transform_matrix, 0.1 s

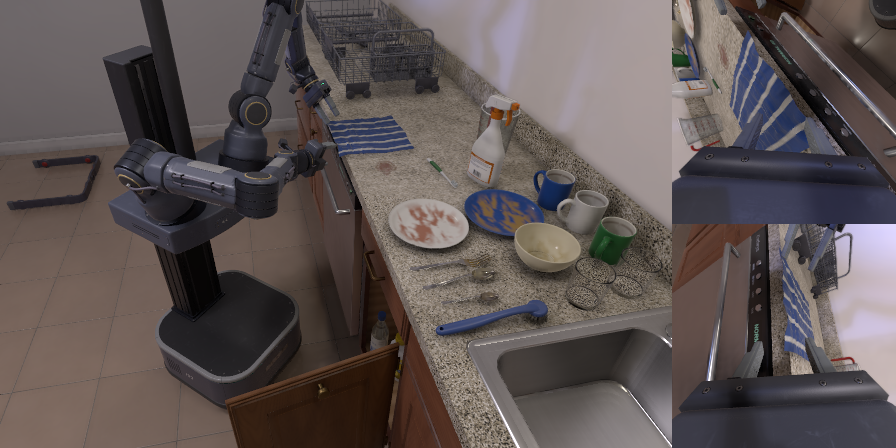R 274 319 804, 3 96 -29, 29 27 92, 60. L 163 510 833, 70 -10 -71, -69 16 -70, 60. Camera 990 -775 1555, -41 66 -62, 85 53 0
right matrix: -0.957 0.289 0.029 0.274 0.112 0.273 0.956 0.319 0.268 0.918 -0.293 0.804; gripper: 0.060
left matrix: -0.188 -0.691 0.698 0.163 -0.981 0.162 -0.103 0.510 -0.042 -0.704 -0.708 0.833; gripper: 0.060

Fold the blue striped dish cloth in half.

right matrix: -0.957 0.289 0.029 0.274 0.111 0.274 0.955 0.319 0.268 0.917 -0.295 0.804
left matrix: -0.089 -0.608 0.789 0.144 -0.996 0.057 -0.068 0.522 -0.004 -0.792 -0.610 0.837
